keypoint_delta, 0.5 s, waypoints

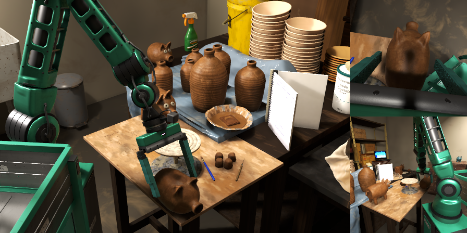R -15 751 925, 29 88 -37, -78 0 -62, 128. Camera 830, -1 49 87, 100 2 0

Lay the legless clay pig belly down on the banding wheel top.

R499539499501499501502500500
